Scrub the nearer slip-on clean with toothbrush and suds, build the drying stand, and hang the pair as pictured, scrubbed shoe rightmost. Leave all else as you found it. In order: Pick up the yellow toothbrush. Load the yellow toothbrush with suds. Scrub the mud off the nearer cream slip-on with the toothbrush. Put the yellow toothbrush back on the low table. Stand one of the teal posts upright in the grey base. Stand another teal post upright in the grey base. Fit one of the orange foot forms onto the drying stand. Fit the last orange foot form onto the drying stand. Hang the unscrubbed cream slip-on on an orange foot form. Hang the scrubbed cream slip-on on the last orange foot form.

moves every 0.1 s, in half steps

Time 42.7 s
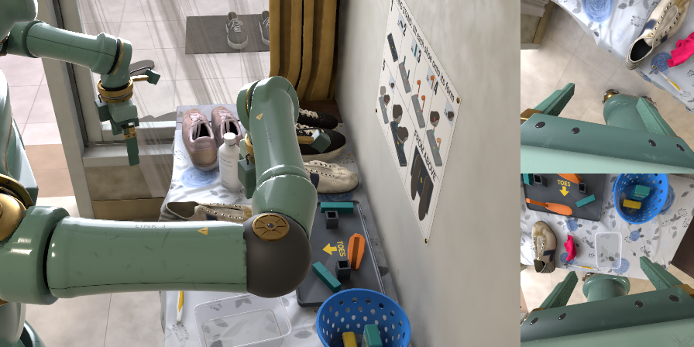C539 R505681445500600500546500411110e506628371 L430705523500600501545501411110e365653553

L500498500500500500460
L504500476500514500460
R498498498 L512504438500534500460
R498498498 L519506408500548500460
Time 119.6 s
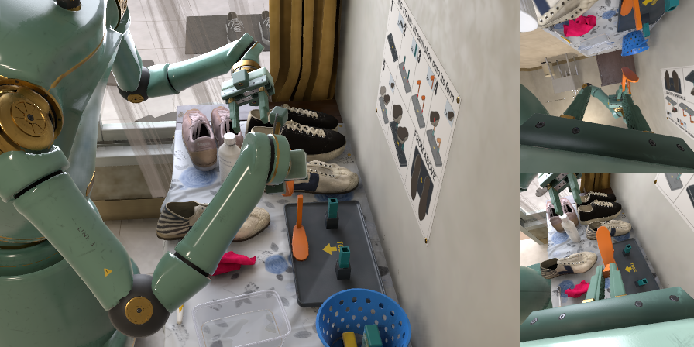C539 R512689484516566573598482495010e459687402 L497696533507527404590458495055e425706590

R438502496546482472500 L500500494e502502496
R442532494544484472500 L502512450e508516462
R448552492540488474500 L503520420e508522440
R456562492534492476500 L505522416e508522434
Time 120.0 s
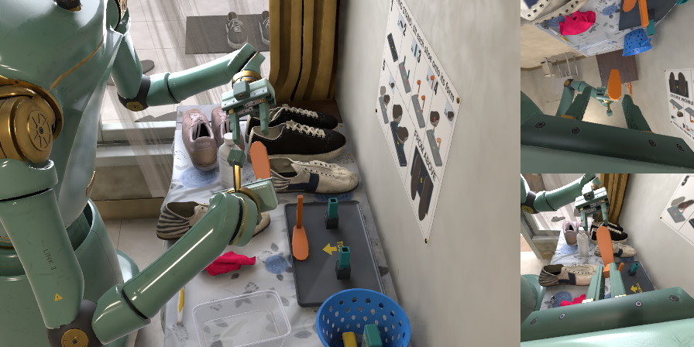C539 R500697482518538591593464496010e433702403 L498699522506527404591458494055e426709584

R468552494524496482500 L504518432e506516446
R478536498514498490500 L502512454e502510464
R488518500506498496500 L500506478e500504482
Le500500492
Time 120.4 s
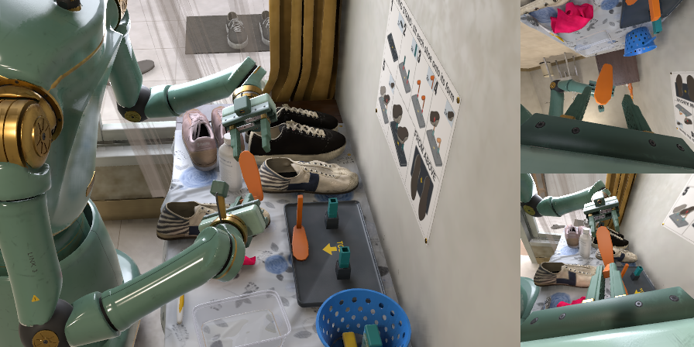C539 R497704481519528594591458494010e419707408 L498701513507527404590458494055e427711576

hold
hold
hold
hold
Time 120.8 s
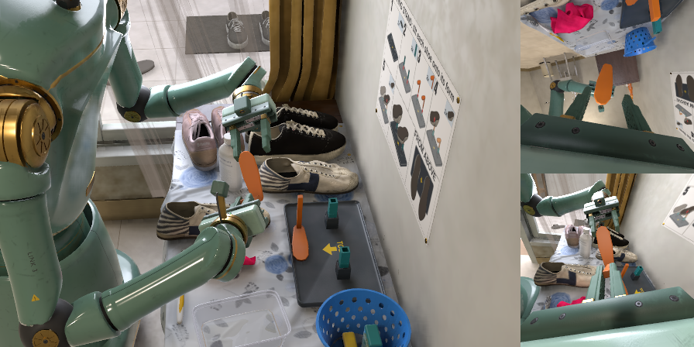C539 R497704481519528594591458494010e419707408 L498702513507527404590458494055e427711576

R498498500502500498500 L498504486
L498510472
L498512464
L498512462500500502500e498506464
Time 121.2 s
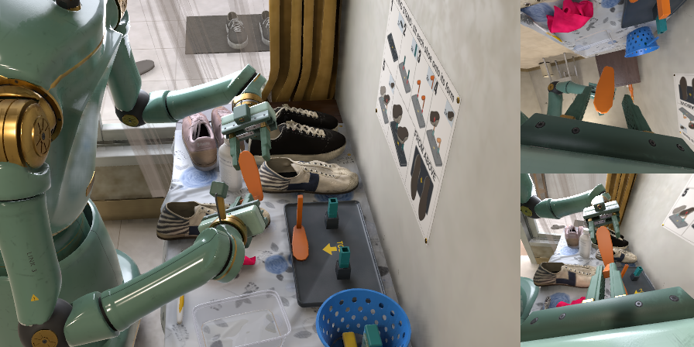C539 R497704481519527594590458494010e419707408 L498703508507527404591458494055e426712572

R500498500 L496512462
L496512464
L498510474
L498506482
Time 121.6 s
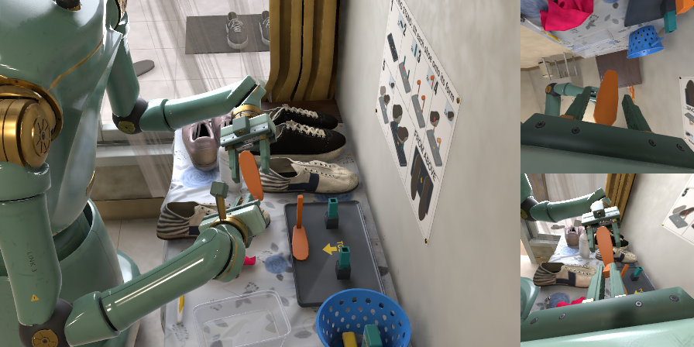C539 R497704481519527594590458494010e419707408 L498706501506527404591459494055e426713566

hold
L500500498
hold
hold
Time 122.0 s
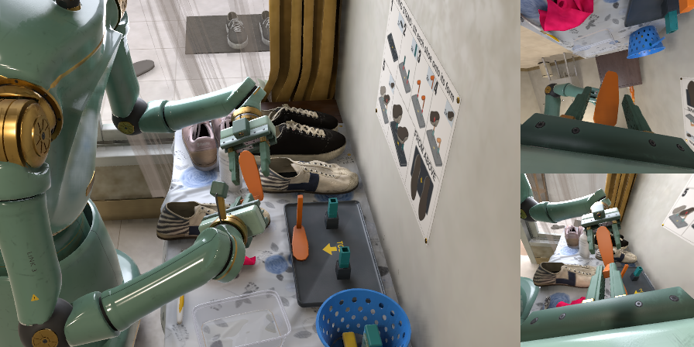C539 R497704481519527594590458494010e419707408 L498707500506527404591459494055e426713565

L498498500500500500460
L498498500500500500460
L500500500500500500462
hold
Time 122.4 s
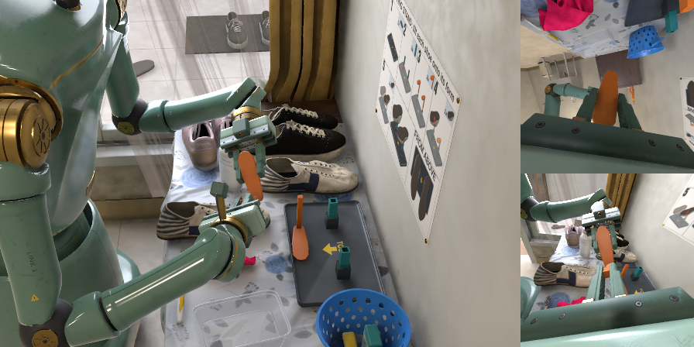C539 R497704481519527594590458494010e419707408 L498707500506527404591459495035e426713565

hold
hold
hold
hold
